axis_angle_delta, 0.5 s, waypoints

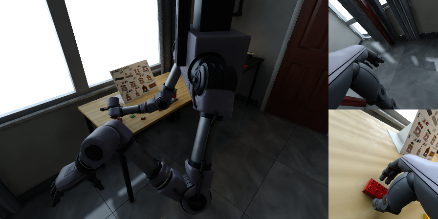R 495 -385 29, 0 0 -100, 5 -100 0, 44, tips 16 19 124, 23 78 125, 5 78 125, -11 41 66, -27 38 59. L 460 340 288, 0 0 -100, -100 0 0, 96, tips 15 12 123, 26 -105 124, 5 -106 125, -16 -106 122, -40 -102 103. Base. Camera 219 676 789, -6 -83 -55, -100 8 -1

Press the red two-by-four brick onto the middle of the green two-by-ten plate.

right position: 0.0 0.0 -0.9; rotation: -0.21 -0.09 -0.97 0.4; gripper: 2.3; thumb: 0.0 1.0 0.0; index: -0.1 -1.4 0.0; middle: 0.0 -1.4 0.0; ring: 0.0 -0.1 0.1; little: 0.0 -0.1 0.1
left position: 0.0 0.0 0.0
base: 0.0 0.0 0.0
